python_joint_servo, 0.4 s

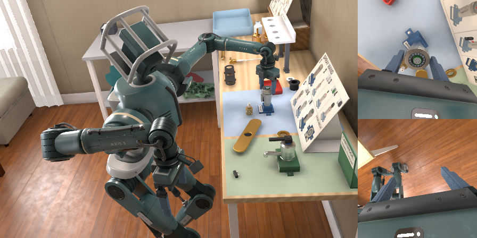R joints 16 124 -2 104 126 -96 10, 317 -450 327, 0 0 -100, 0 -100 0, 110. L joints 115 78 -117 90 -85 87 -114, 426 494 121, 0 0 -100, 83 -56 0, 63. Torso joints 304. Base. Camera 645 -1052 1023, -35 75 -55, 93 34 -13
right.servo_j([0.277, 2.159, -0.033, 1.809, 2.190, -1.684, 0.180])
right.gripper.move(0.110)
left.servo_j([1.999, 1.366, -2.048, 1.571, -1.486, 1.512, -1.988])
left.gripper.move(0.063)
torso.move(0.304)
base.move(0.000, 0.000, 0.000)

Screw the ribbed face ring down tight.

left.servo_j([1.958, 1.369, -1.998, 1.572, -1.496, 1.522, -1.112])
